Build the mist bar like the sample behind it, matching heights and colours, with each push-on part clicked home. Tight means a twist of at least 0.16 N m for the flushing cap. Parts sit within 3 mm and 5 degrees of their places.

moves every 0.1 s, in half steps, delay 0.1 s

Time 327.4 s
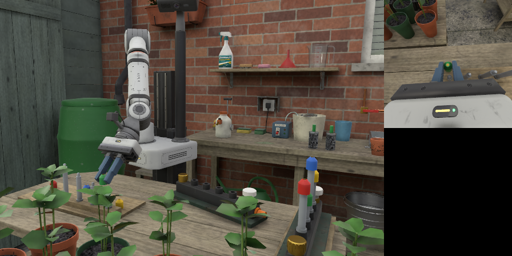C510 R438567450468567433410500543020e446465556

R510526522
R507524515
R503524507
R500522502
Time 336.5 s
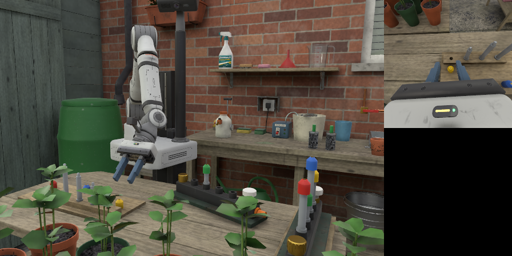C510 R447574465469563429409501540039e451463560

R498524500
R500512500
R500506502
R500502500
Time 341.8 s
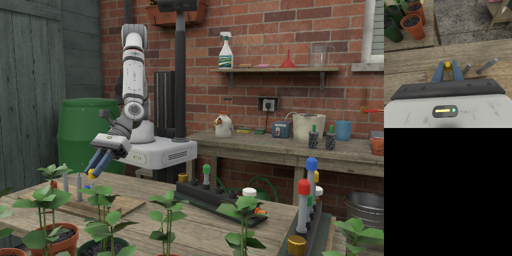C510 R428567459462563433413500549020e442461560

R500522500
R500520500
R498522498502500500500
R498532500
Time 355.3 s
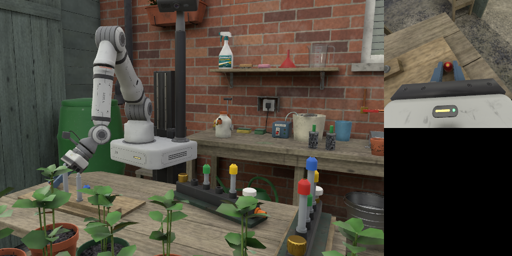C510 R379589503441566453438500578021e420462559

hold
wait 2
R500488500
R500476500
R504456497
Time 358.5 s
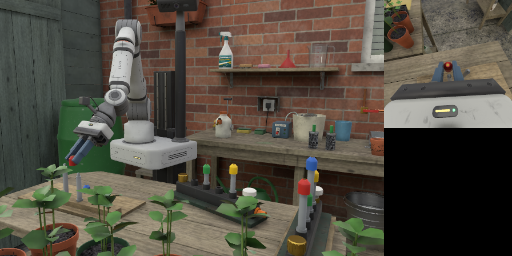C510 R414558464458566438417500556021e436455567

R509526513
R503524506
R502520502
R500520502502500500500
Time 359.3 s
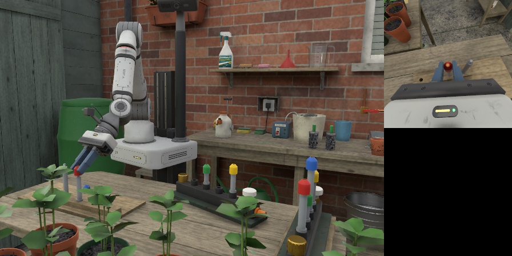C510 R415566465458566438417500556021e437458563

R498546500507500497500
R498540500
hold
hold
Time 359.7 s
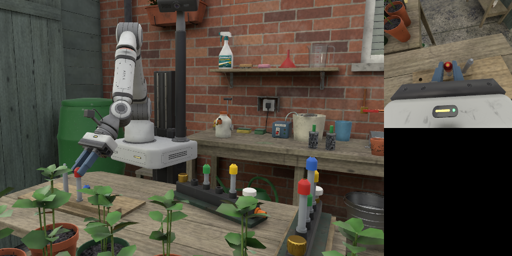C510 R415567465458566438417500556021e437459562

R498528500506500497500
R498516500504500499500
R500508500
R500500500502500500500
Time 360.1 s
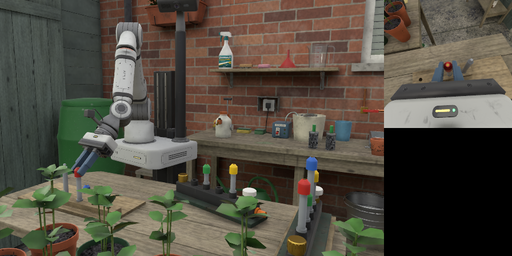C510 R415566465458566438418500557021e437458563

R498490500
R500478500
R502456502
R511444502500498500500
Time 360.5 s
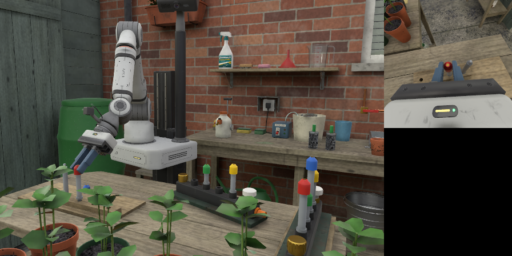C510 R415562466458567439417500556021e437456566

R536446505500494500500
R563454508500490500500
R590464513500484502500
R607470516500480500500
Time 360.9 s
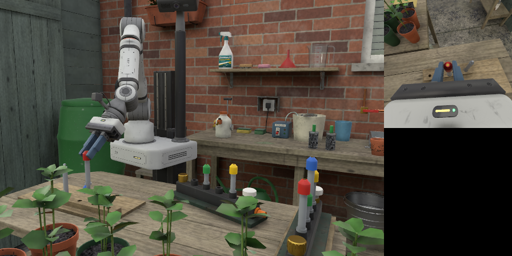C510 R427553467462567436414499551021e440451573

R615472517500478500500
R617472516500476500500
R617474518500476500500
R617476518500476498500
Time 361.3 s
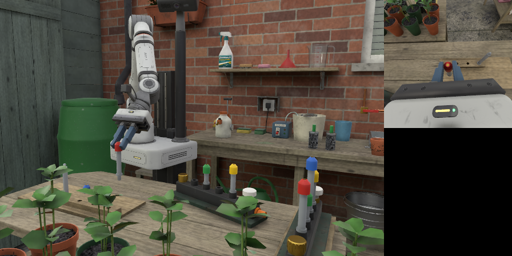C510 R450547471472566431407499537021e447448580

R619474518500476498500
R619474516500476500500
R617474516500476500500
R616474519502478500500
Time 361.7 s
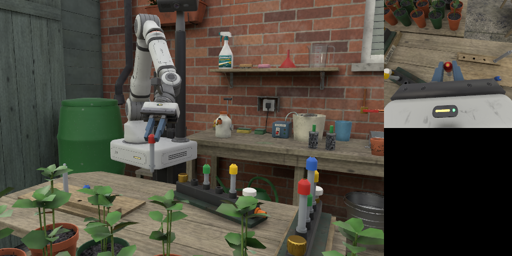C510 R474542475484566427402499521021e453446585

R611476518502478498500
R605480517500480498500
R586494512500484498500
R565508510500490500500
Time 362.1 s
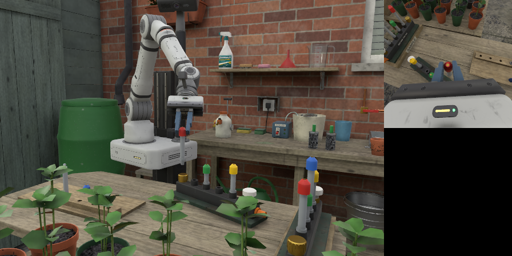C510 R495538478494567426400500507021e458447587

R538526505
R517538503500498500500
R502538502
R500526500
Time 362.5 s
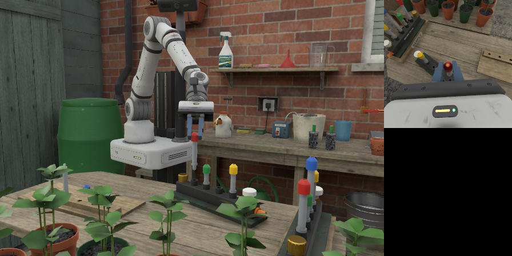C510 R500545479496567426400500505021e462449584

R500514502
hold
R498502500
hold
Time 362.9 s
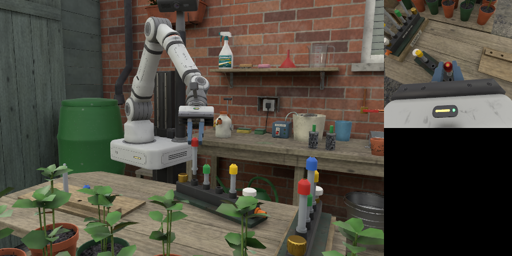C510 R501546479496567426400500505021e463450583

hold
hold
R501506514
R499512525498500498500
R499516525
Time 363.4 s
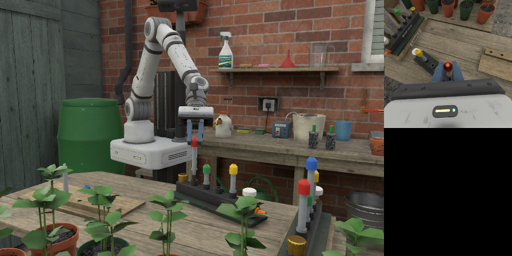C510 R500548481496567425400500505021e463449584

R499516516
R499518506
R500520502
R500522500
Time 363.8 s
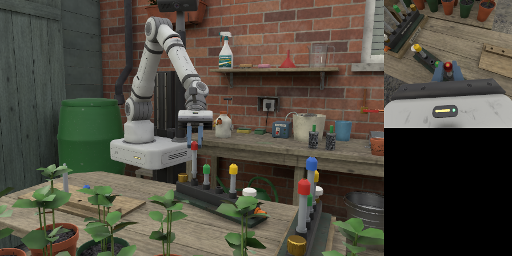C510 R500551483497566425400501505021e464450584

R500522500
R500526500
R498530500502500502500
R500534500504500501500
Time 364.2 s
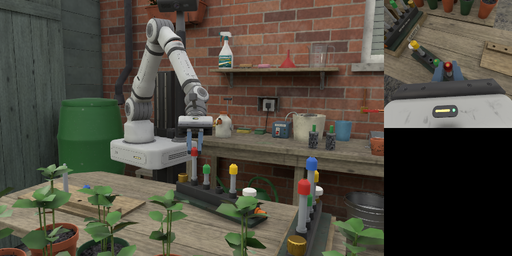C510 R500556483497566425400501505021e465452581

R498534498506500501500
R497538496508500500500
hold
hold
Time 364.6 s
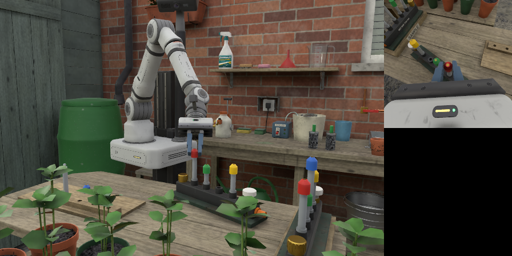C510 R501556483497566425400501505021e466452581

R498526498504500501500
R498516498
R498506498502500502500
R498498498500500502500
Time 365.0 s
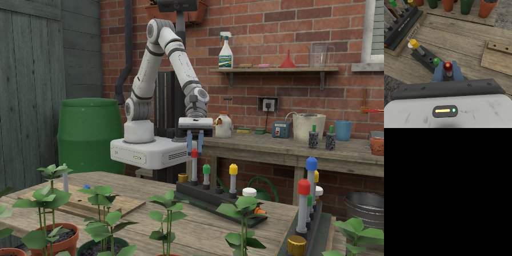C510 R501556483497566425400501505021e465452581

R498496500
hold
hold
R498498498500500500513
R498500498
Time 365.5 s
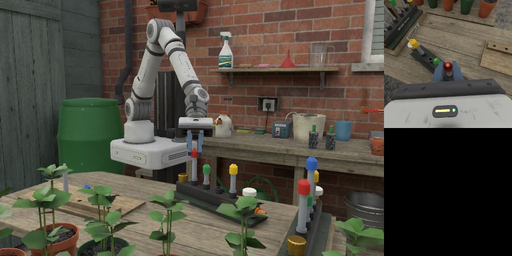C510 R501556484496566425400500505021e465452582

hold
hold
hold
hold
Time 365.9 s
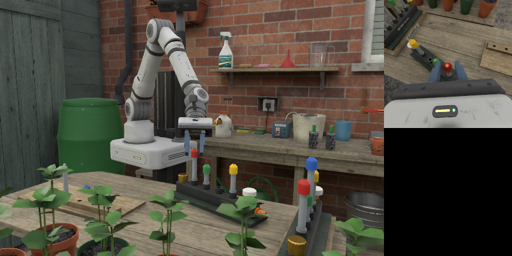C510 R500556483496566425400500505034e465452581

hold
R500490500
R500478502
R496464501
R486460503500502500500
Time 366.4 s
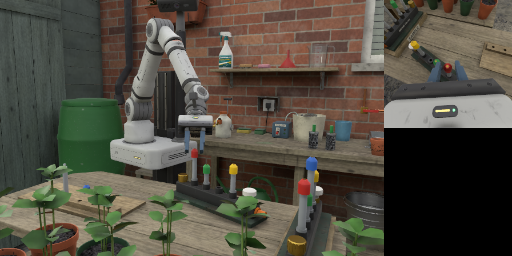C510 R500552484496566425400500505034e464450583

R462468505500506500500
R438484508500510500500
R412502511500514500500
R395514514500518500503
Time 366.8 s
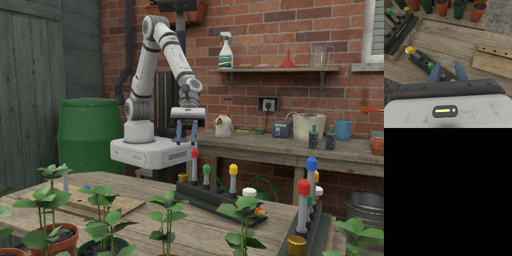C510 R489548485492566426401500511034e458447587

R387522515500520500500
R385526516500522500500
R387532515500524500500
R387532517500524502500
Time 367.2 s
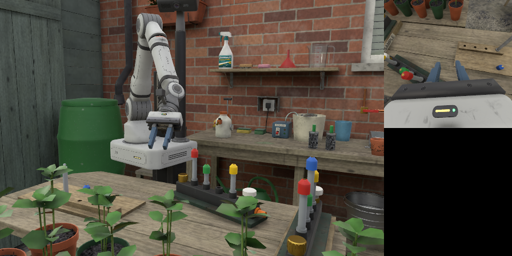C510 R466554488481566428403501526037e452445587

R387534517500524502500
R387534517500524500503
R387534517500524500500
R387534517500526500500
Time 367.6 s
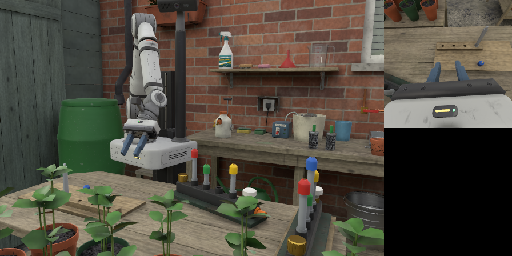C510 R443560491470566432409501541040e446446583

R387534517500526502500
R389534517500524502500
R401536517500522500500
R417540514500520500500
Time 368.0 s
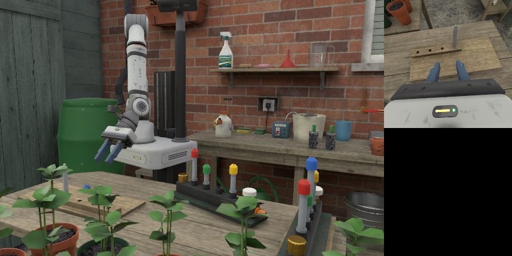C510 R420568494458566438417500556040e439448577

R447544508
R470544504
R490536502
R498524502
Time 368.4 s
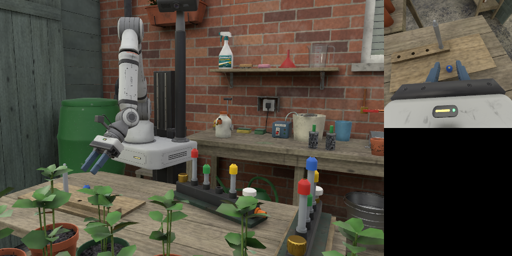C510 R413576495455566440420500560040e437453570

R500512502
R500506500
R500502500
hold
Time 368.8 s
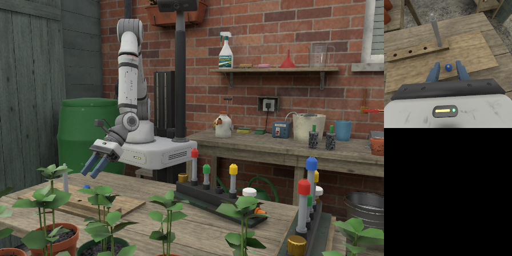C510 R413578495455566440420500560040e437454568

hold
R498506498
R497518494
R494532491500502500500
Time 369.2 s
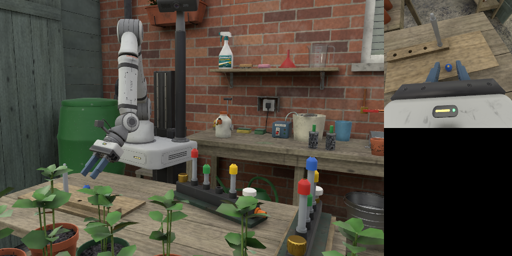C510 R412580495455566440420500560040e437455567

R492540489
R492540491
R495534495
R499522496
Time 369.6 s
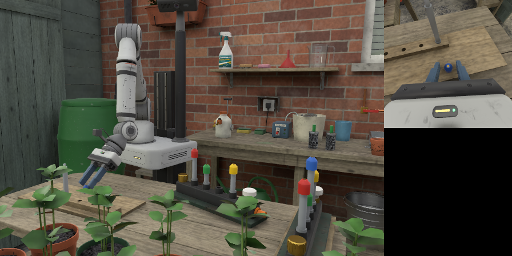C510 R411587493455566440420500561040e437461560

R500514498
hold
hold
hold
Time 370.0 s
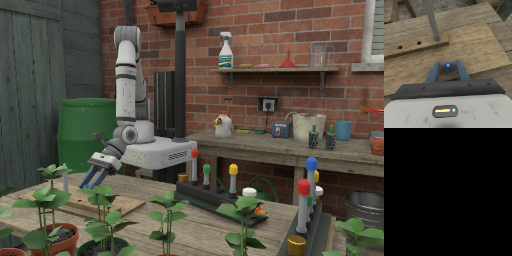C510 R411589493455566440420500561040e437462558

R500500500500500500460
hold
hold
hold
hold
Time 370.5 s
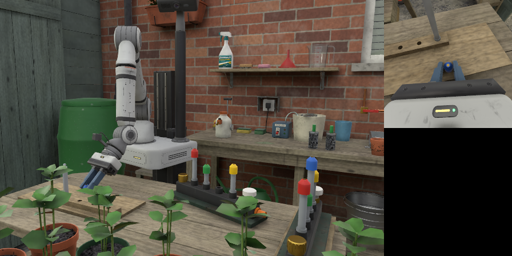C510 R411589493455566440420500561021e437463558

hold
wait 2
R500490500
R500476500
R500454498
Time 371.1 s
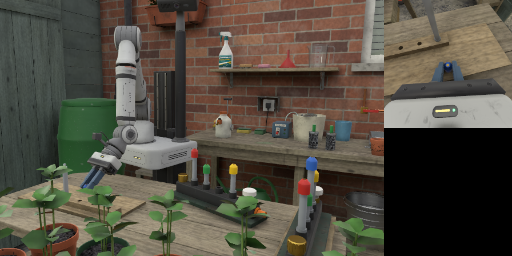C510 R411587493455566440420500560021e436461560

R497436494
R490420478
R480414461500502500500
R476410448
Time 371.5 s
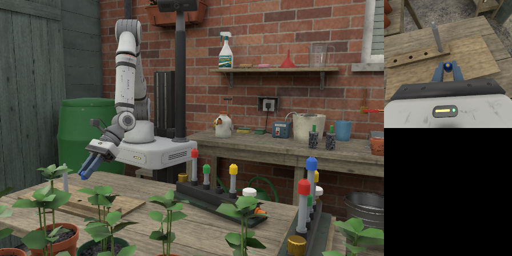C510 R409572489454566441421500561021e435453570

R475408442500502500500
R474406440500502500500
R475410442500502500500
R480422449
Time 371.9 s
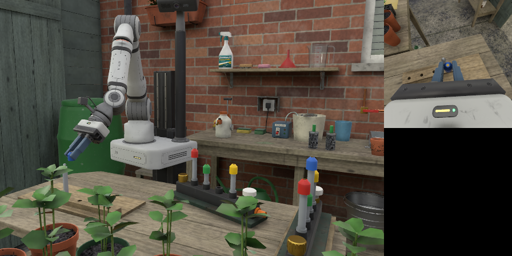C510 R404554477454567441422500562021e432449576

R484436456
R487460466
R489484472
R493512483
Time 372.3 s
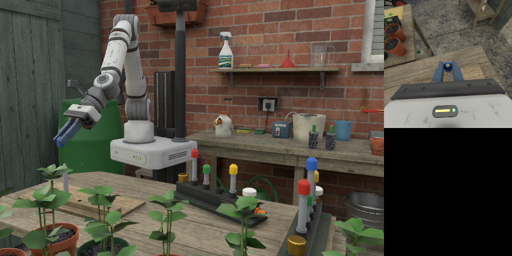C510 R401545470453566442422500562021e431448577

R497530493
R500532500
R502526500
R502514500
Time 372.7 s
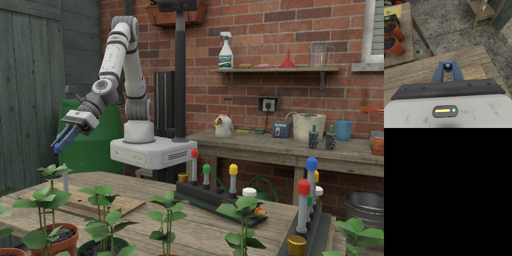C510 R400550469453566441422500562021e431451573

R500506502
hold
hold
R500500500
R500500500500502500500
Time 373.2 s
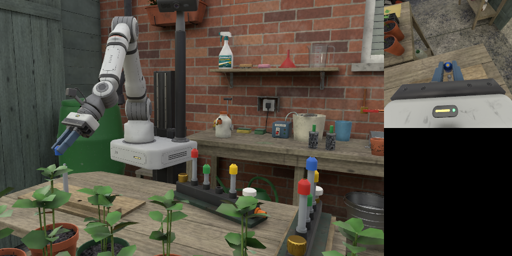C510 R400551469453566441422500562021e431451573

R500500500
hold
hold
R506510509
R514520518
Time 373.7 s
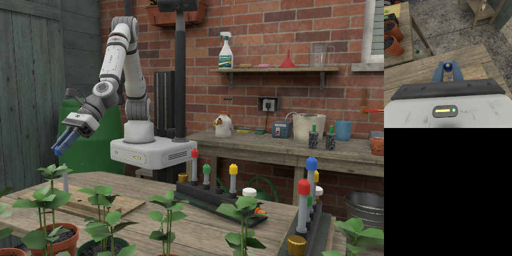C510 R400551469453566442422500563021e431451572

R514528518
R508526511
R503526506
R500522502
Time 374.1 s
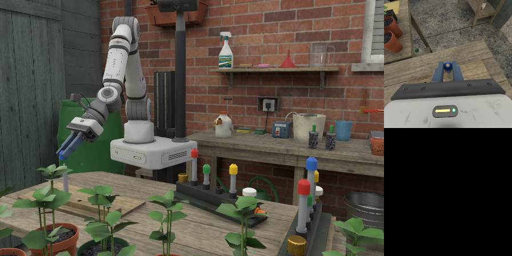C510 R403557472453566442422500563021e432452571

R500520500
R498520500502500498500
R500524500
R500530500504500497500
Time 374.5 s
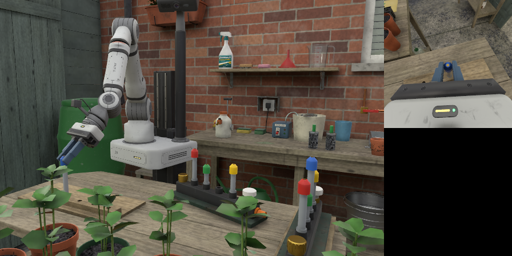C510 R403560472453567442422500563021e432453569

R500538500506500497500
R498538498
R498538500505498495500
R498540498
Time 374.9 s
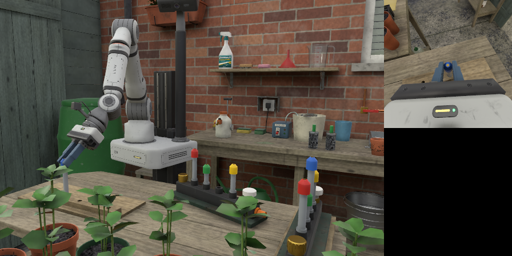C510 R403562472453566441422500563021e432454567

hold
R498538500507500497500
hold
hold
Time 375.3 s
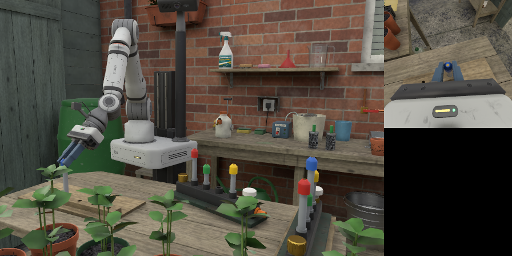C510 R403562472453566441422501562021e432454568

hold
R498528500506500497500
R498516500504500499500
R498508500
R498500500502500500500
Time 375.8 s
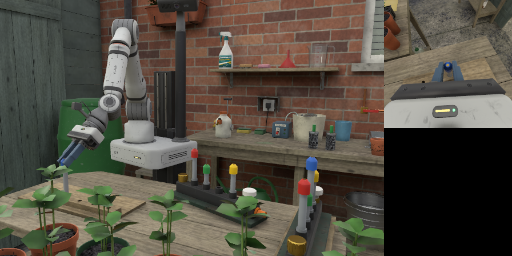C510 R403562472453566441422500562021e432454568

R498490500
R500476500
R504456499
R512446500
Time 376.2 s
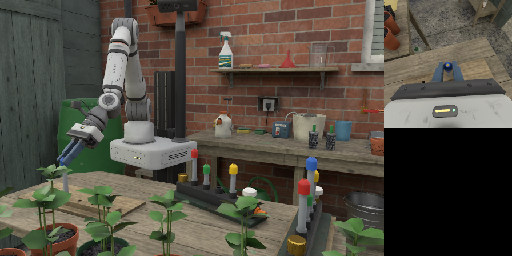C510 R403559472453567442422500562021e432452571

R538448497500494500500
R566458494500488500500
R596468490500482500500
R612474489500478500500
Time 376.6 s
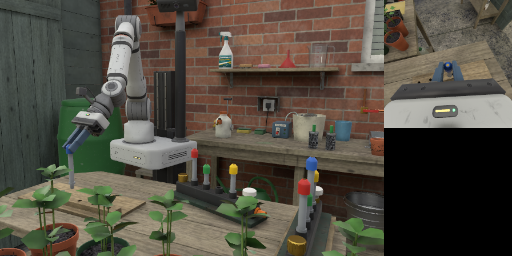C510 R412549471456567439419500558021e436448577

R622478487500476500500
R624480487500476500500
R622480487500478500500
R622480487500478498500
